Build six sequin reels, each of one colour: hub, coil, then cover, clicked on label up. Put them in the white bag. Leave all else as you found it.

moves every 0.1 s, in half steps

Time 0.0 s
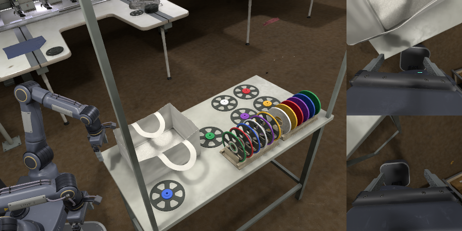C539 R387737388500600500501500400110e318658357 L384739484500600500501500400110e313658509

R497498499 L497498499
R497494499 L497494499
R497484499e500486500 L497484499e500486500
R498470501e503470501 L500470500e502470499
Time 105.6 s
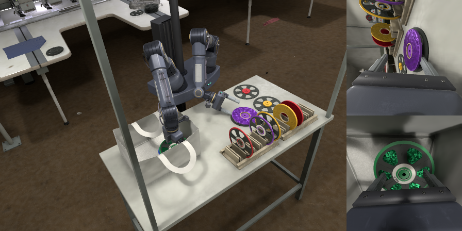C539 R471757497500600500562500421103e458646555 L561753562587536465467593514092e516660615

R499494503 L498498504
R499484503 L492498506
R499462503 L484492508
R502438503 L479482512500500500460
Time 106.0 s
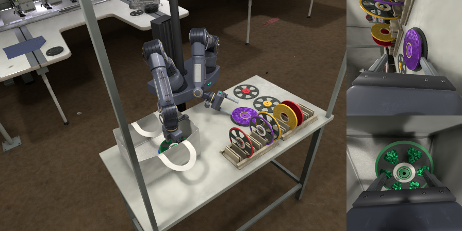C539 R470754498500600500562500421103e457645556 L560753563587536465467593514092e515660615

R502414503 L476466511497500502460
R501394502 L477456506493500504460
R499384503 L487460495486498512500
R499384503 L499470484480498516460
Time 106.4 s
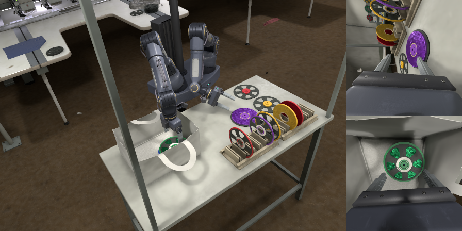C539 R471734498500600500562500421103e455637565 L555746563585538464463592509065e515654620

R501392502 L509480474473498521461
R501406502 L513488469471498525500
R499434503 L515490468469500526500
R499460503 L514490467469500526500
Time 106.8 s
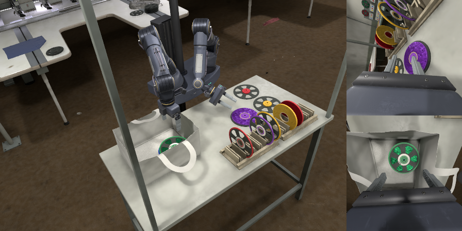C539 R471715498500600500562500421103e453634571 L558742557579544457448585491033e521649621

R499482503 L515490468469498526500e522488507
L514488467469498526500
L513488469469498526500
L515488468469500526500
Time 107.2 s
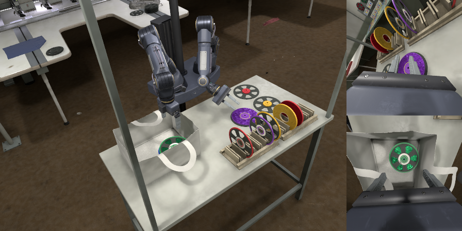C539 R471713497500600500562500421103e453633571 L560740550571547448434570473026e526647623

L515490468469500526500
L514488467469498526500
L512486468469498526500
L512486468469498526500
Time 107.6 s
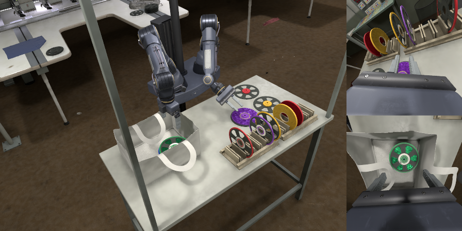C539 R471713498500600500562500421103e453633571 L563739543564547439424552460026e532646623

L515488468469500526500
L515486468469500526500
L515486468469498526500
L513486469469498526500
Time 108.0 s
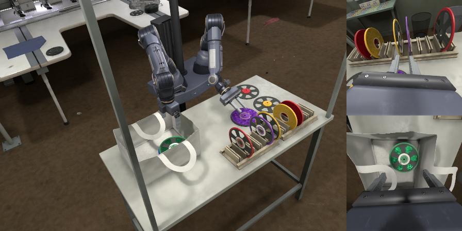C539 R471713498500600500562500421103e453633571 L566736535555543429417523450026e539646622

L513488472472498523500
L512486475475500520500
L508490483483500514500
L503494491488500508500
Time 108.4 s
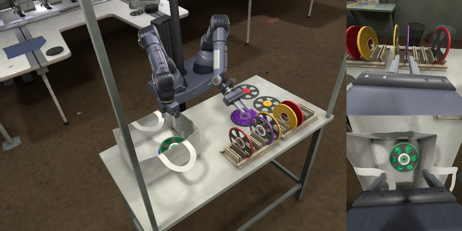C539 R471713498500600500562500421103e453633571 L568734530550539422415503447026e546648622

hold
L501498502498500501500
hold
hold
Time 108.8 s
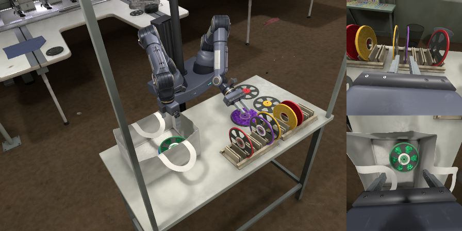C539 R471713498500600500562500421103e453633571 L569734529549538422415500447026e547648621

hold
hold
hold
hold
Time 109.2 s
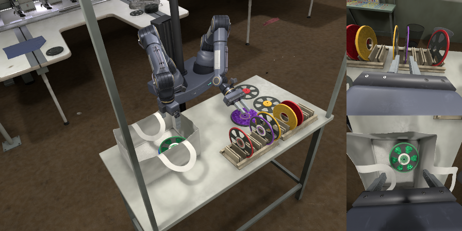C539 R471713498500600500562500421103e453633571 L569734529549538422415500447026e547648621

hold
hold
hold
hold
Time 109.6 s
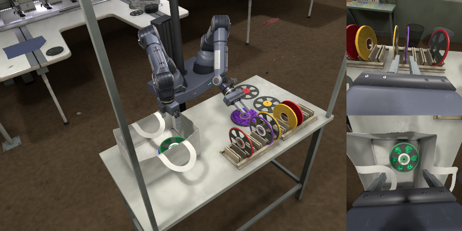C539 R471713498500600500562500421103e453633571 L569734529549538422415500447026e547648621

hold
hold
L502502492
L504508478
L511516463
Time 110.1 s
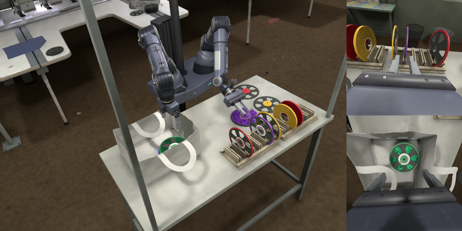C539 R471713498500600500562500421103e453633571 L569734527549538422415500447026e546650620

L517520457
L519518463
L516514474500502500474
L508504487
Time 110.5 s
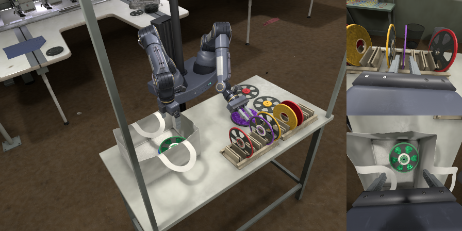C539 R471713497500600500562500421103e453633571 L572738519549538422415500447026e547656615

hold
L499496503
hold
hold
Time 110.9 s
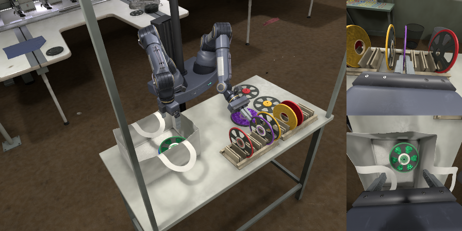C539 R471713498500600500562500421103e453633571 L573738518549538421415500447006e548656615

hold
L499492503
L497484507
L491464516
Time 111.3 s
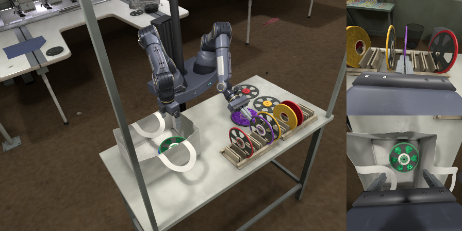C539 R471713497500600500562500421103e453633571 L573737518549538421415500447002e547655616

L485448527
L473440545498500501500
L460440566498500504500
L448456581496498512500
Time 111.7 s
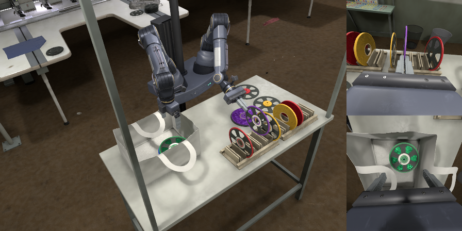C539 R471713498500600500562500421103e453633571 L567726527548538421415499447002e545645625

L444470589493498522500
L442488592491498530500
L445498593490498536500
L462508579490498538500
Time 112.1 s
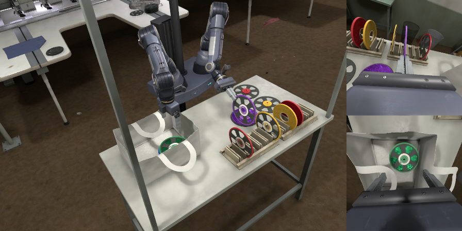C539 R471713498500600500562500421103e453633571 L555723545541542419418480447002e547635637

L482516563488498539500
L504524548489498541500
L519528535490500538500
L527528530488500539500
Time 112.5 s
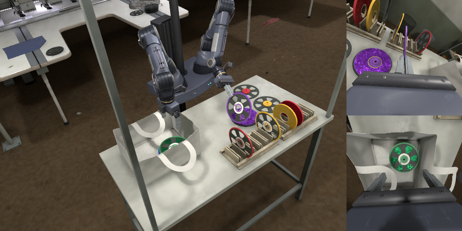C539 R471713498500600500562500421103e453634571 L555727556530546417428454449002e558634642

L530528530488498539500
L530528530489498541500
L527528530488498539500
L529528529488498539500
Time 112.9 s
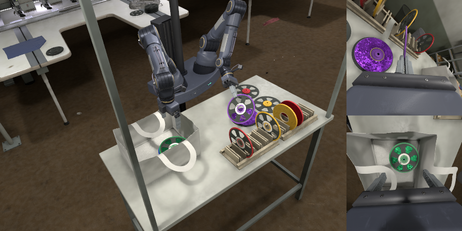C539 R471713498500600500562500421103e453634571 L560732560519547414442434452002e574639646

L529526529488500539500
L529526529490500538500
L527526530490500538500
L527526530488498539500
